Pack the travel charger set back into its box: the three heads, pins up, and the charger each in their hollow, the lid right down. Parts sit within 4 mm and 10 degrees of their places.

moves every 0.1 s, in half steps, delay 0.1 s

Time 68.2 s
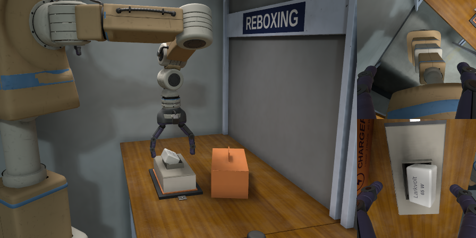C513 R494585501501600497400500490109t500437646i500563647e509490459 L397506555500600500580500440126t500575646i500426647e349436580

R505490505474576505500e489478557
R505492503477576506500e491492542
R504492501480574510500e493502527
R504492501481574514500t500511500i500489500e496504522
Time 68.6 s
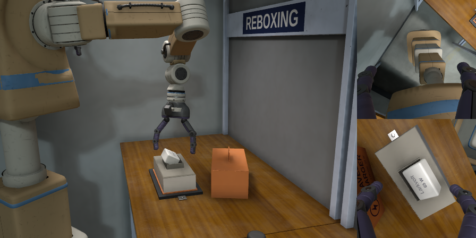C513 R495583501491598482409500542109t500437646i500563647e507486469 L397507556500600500580500440126t500575646i500426647e349436580

R504492501481574515500
R504492501484572517500t500510500i500489500e498512507
R504492499488572518500i500496500e504510493
R505494496492562517500t500495500i500497500e506512486
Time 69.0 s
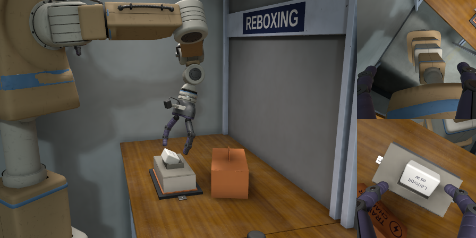C513 R496581502470593479443500582089t500447646i500553647e507487471 L397506555500600500580500440126t500575646i500426647e349436579

R503494497495548514500t500499500i500491500
R500496500498530509500t500501500i500499500
R498496499499512504500i500498500
Rt500503500i500503500
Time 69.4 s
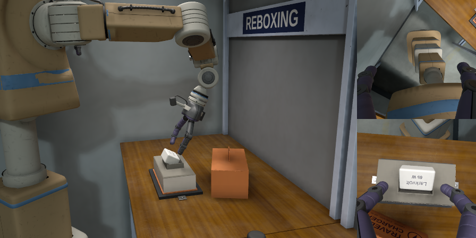C513 R497581502455589489476500597083t500446647i500547647e508489467 L398506555500600500580500440126t500575646i500426647e349436580

hold
R496498499i500502500
hold
hold
R495498497
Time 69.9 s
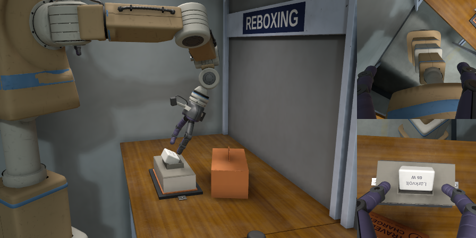C513 R497581502454588489477500597083t500449647i500549647e508490467 L397506555500600500580500440126t500575646i500426647e349436580

hold
hold
hold
R487512497
R481528497500502500500t500505500i500496500
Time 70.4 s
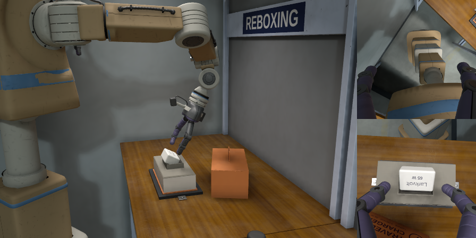C513 R497581501454588489477500597083t500449647i500549647e508490467 L397506555500600500580500440126t500575646i500426647e349436580

R478532496
R482526496i500495500
R487514497500500500500i500495500
Rt500501500i500495500
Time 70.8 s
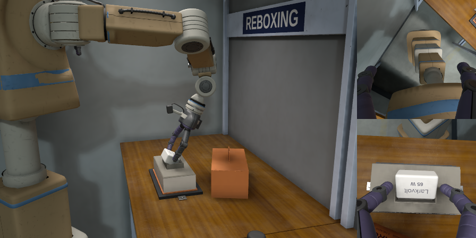C513 R493587501454588490478500597075t500454647i500546647e508494466 L397506555500600500580500440126t500575646i500426647e349436580

Rt500502500i500495500
R498496499t500497500i500495500
Ri500495500
Ri500495500
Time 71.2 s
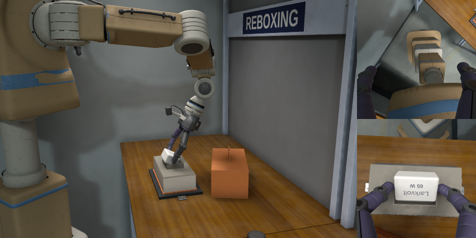C513 R493588501454588489478500597069t500455647i500541647e508494466 L397506555500600500580500440126t500575646i500426647e349436580

Rt500505499i500495499
Rt500511499i500488498
Rt500517499i500480496
Rt500515498i500478495
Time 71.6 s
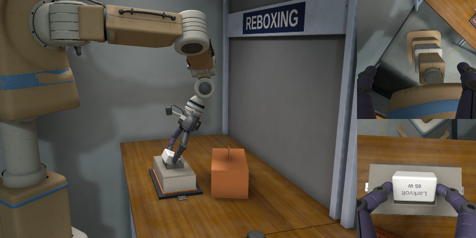C513 R493588501454588489478500597064t500456646i500537646e508494466 L397506555500600500580500440126t500575646i500426647e349436580

Rt500518497i500475494
hold
Rt500517498i500474494
R498494501
hold
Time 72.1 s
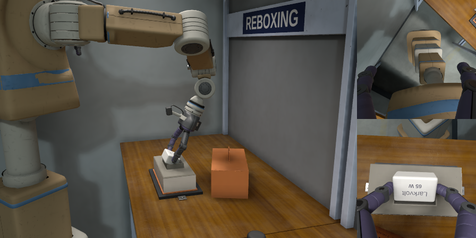C513 R493588501454588489478500597062t500458646i500537646e508494466 L397506555500600500580500440126t500575646i500426647e349436580

hold
hold
R496490499499500498500
R496484501500500492500
R494482500502500479500
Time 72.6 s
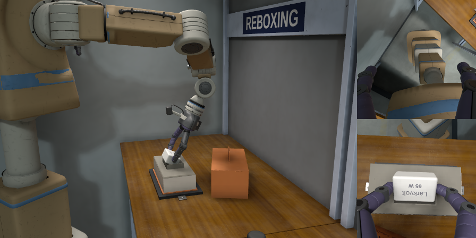C513 R493588501454588489478500597062t500458646i500536646e508494466 L397506555500600500580500440126t500575646i500426647e349436580

R491482498507500465500
R491484498510500454500
R492486500512500451500
R492492500510500460500
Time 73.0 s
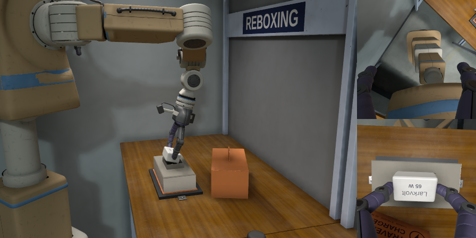C513 R493585501475597493478501597062t500458646i500536646e509490459 L397506555500600500580500440126t500575646i500426647e349436580

R494494502508500469500e500490508
R496496501505500482500
hold
hold
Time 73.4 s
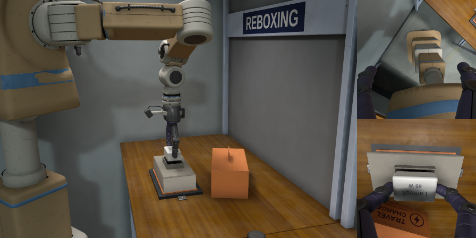C513 R493584501498600499478500598062t500458646i500536646e509488458 L397506556500600500580500440126t500575646i500426647e349436580

hold
hold
R498500499
R497504497
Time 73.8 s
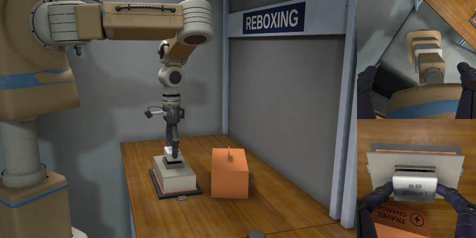C513 R493585501498600499478500598062t500458646i500536646e509488458 L398506555500600500580500440126t500575646i500426647e349436580

R497508497
R498508499
R498508501
R498508499499500498500
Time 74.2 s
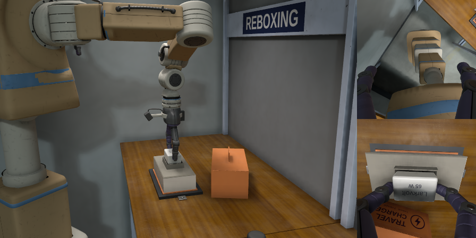C513 R493587501498600499478500598062t500458646i500536646e509489458 L397506555500600500580500440126t500575646i500426647e349436580

R496508499
R496506499
R498502499
R498500499
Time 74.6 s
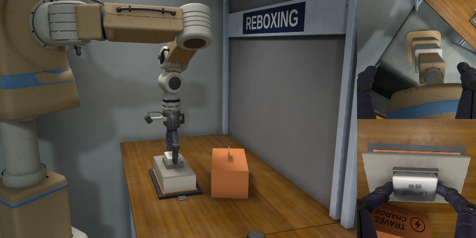C513 R493589501499600499478501598062t500458646i500536646e509491459 L397506555500600500580500440126t500575646i500426647e349436580

R498500499
hold
hold
R498496499
hold
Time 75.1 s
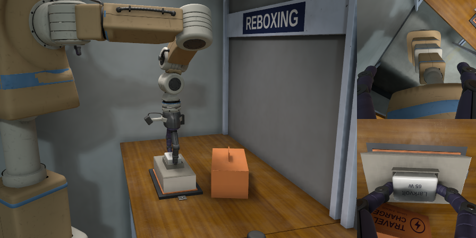C513 R493589501499600499478501598062t500458646i500536646e509491459 L397506555500600500580500440126t500575646i500426647e349436580

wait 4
Rt500509499i500486498
Rt500501500i500499500
Rt500498500i500502500
Rt500496500i500504500
Rt500493500i500510500
Rt500493500i500511500
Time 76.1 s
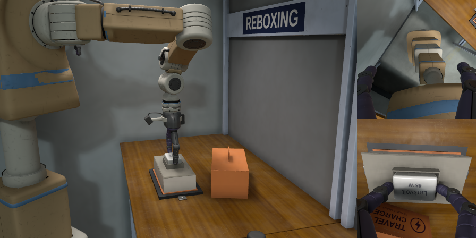C513 R493589501499600499478501598069t500454646i500540646e509491459 L397506555500600500580500440126t500575646i500426647e349436580

Rt500499500i500507500
Ri500502500
R496488499
R496470499
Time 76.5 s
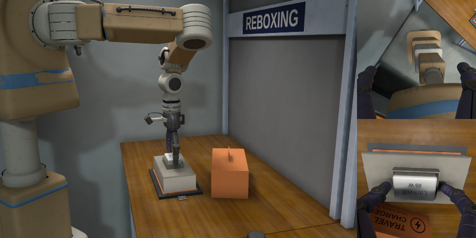C513 R493589501499600499478501598080t500451646i500548647e509491459 L397506555500600500580500440126t500575646i500426647e349436580

R498458501502490499500
R498462501502466499500
R498472499500442500500
R496486499500428500500
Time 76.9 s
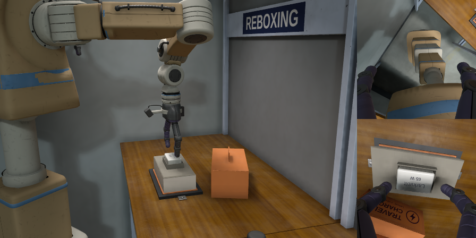C513 R493582501499600500463500593079t500452646i500548647e509488457 L397506555500600500580500440126t500575646i500426647e349436580

R498494499500418500500
R498498499500416500500e498490509
R498496499500414500500t500505500i500495500
R496496499500416500500
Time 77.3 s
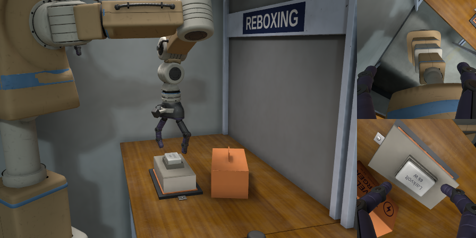C513 R494582501499600499418500557079t500452646i500548647e509486457 L397507555500600500580500440126t500575646i500426647e349436580

R496496499502416499500i500495500
R498498499502416499500t500499500i500498500
R498498499502424499500t500505500i500490500
R498496499499442498500t500502500i500496500
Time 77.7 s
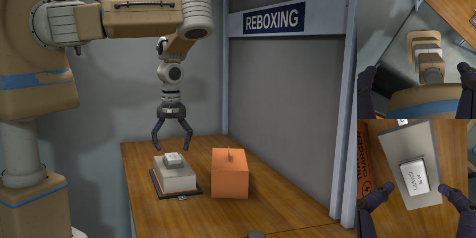C513 R493582500499600500400499501070t500456646i500543647e509485457 L397506555500600500580500440126t500575646i500426647e349436580

R498496499499462498500t500501500i500501500e500494506
hold
R498498501500496500500
hold
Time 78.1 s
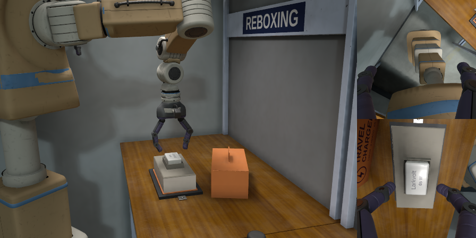C513 R494582500500600500403500478067t500458646i500541647e509484458 L397506555500600500580500440126t500575646i500426647e349436580

R496496499
R496502499
R498516499
R497530497
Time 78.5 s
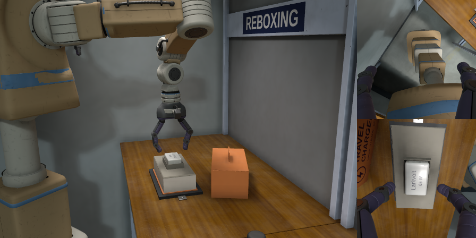C513 R493583501500600500403500478068t500458646i500542647e509484458 L397506555500600500580500440126t500575646i500426647e349436580

R497538497
R498538499t500505500i500495500
R498528499
R496518499t500505500i500495500
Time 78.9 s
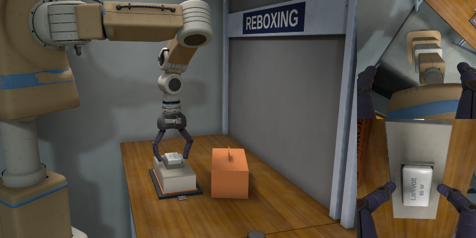C513 R494591500500600499403500478064t500460646i500540647e509489460 L398506555500600500580500440126t500575646i500426647e349436580

Rt500505500i500495500
R498500499t500505500i500495500
Rt500505500i500495500
Rt500505500i500495500
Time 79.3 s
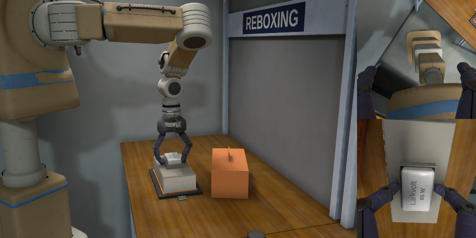C513 R494593500500600500403500478053t500465646i500535647e509491460 L397506555500600500580500440126t500575646i500426647e349436580

Rt500502500i500497500
Rt500505499i500491499
Rt500509498i500486497
Rt500511497i500484496
R498492499t500512497i500484496
R498480499
R492468500t500511498
R481464499e501478502
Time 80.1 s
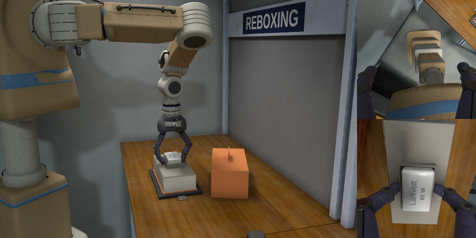C513 R494591500500600500403500478049t500467646i500533647e509490459 L398506555500600500580500440126t500575646i500426647e349436580

R462468496e500480508
R437478490e499492519
R417488485500500500500e496502530
R411494485
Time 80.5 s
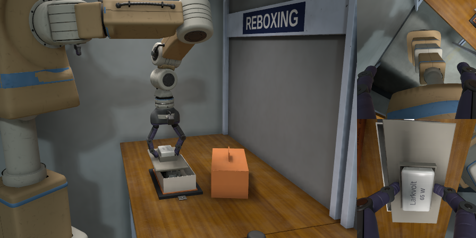C513 R486586499500600500403500478049t500467646i500533647e509487461 L397507555500600500580500440126t500575646i500426647e349436580

R415496486
R430498488
R452496492
R476496496
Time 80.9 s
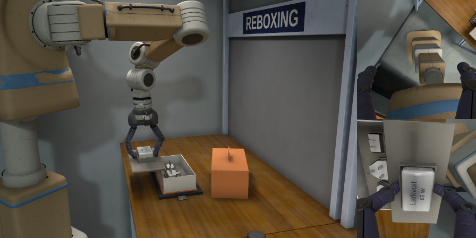C513 R470586496500600500402500478049t500467646i500533647e507489470 L397506555500600500580500440126t500575646i500426647e349436580

hold
hold
hold
hold
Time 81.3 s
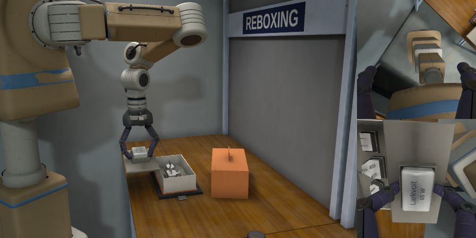C513 R468585496500600500402500478049t500467646i500533647e506489472 L397506555500600500580500440126t500575646i500426647e349436580

hold
R498496501
R498498501
hold
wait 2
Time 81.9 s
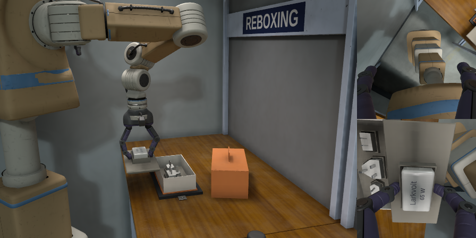C513 R468586496500600500402500478049t500467646i500533647e506489472 L397506555500600500580500440126t500575646i500426647e349436580

R518496504
R543496507
R569496510
R584496512
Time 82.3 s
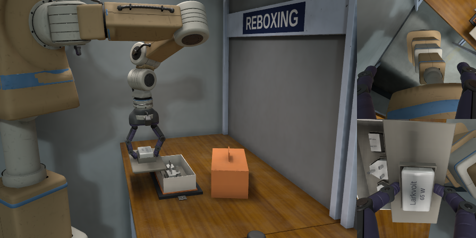C513 R474586497500600500403500478049t500467646i500533647e507489468 L397506556500600500580500440126t500575646i500426647e349436580

R587500514
R578504514
R552512509e501500496
R526518505
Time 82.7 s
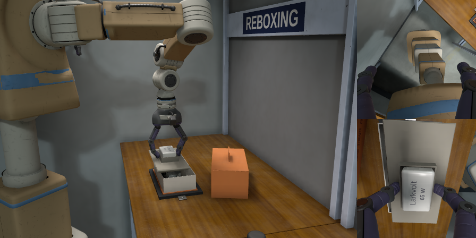C513 R492587500499600500402499478049t500467646i500533647e509488459 L398506555500600500580500440126t500575646i500426647e349436580

R506512500
hold
hold
hold
